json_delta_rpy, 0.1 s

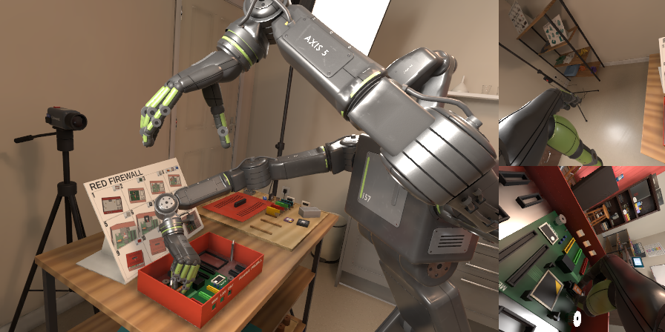R 565 -112 32, 22 31 -93, -72 69 6, 3, tips 15 34 124, 15 59 127, 6 45 63, -10 43 56, -22 41 51. L 578 121 478, 0 0 -100, -100 0 0, 96, tips 15 12 123, 21 -106 124, 4 -106 125, -13 -107 122, -28 -104 102. Base. Camera 610 605 568, -26 -93 -25, -97 24 11

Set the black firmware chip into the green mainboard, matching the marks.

{"right": {"grip": 0.00, "index": {"index_x": 0.0, "index_y": 1.0, "index_z": 0.4}}}
